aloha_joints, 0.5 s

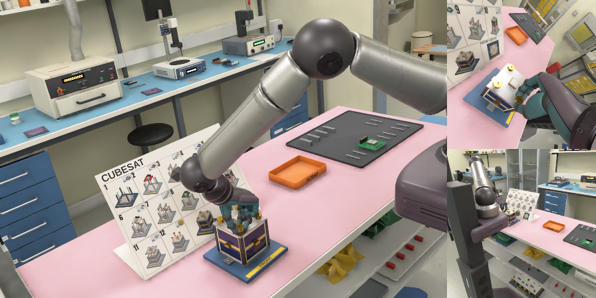R joints -61 62 -21 74 -11 70 134, 461 310 988, 0 0 -100, 16 -99 0, 11, tips 17 33 124, 23 60 125, 6 60 125, -10 40 63, -21 39 57. Torso joints 852. Base. Camera -223 833 1585, 73 -55 -41, -64 -75 -14
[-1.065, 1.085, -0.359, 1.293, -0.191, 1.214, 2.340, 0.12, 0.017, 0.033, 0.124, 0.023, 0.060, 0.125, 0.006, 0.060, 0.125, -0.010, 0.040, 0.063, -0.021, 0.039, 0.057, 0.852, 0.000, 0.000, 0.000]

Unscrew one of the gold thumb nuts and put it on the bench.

[-1.238, 0.906, -0.526, 1.841, -0.857, 0.214, 1.917, 0.00, 0.017, 0.056, 0.115, 0.022, 0.051, 0.122, 0.006, 0.049, 0.120, -0.010, 0.040, 0.059, -0.021, 0.040, 0.053, 0.852, 0.000, 0.000, 0.000]
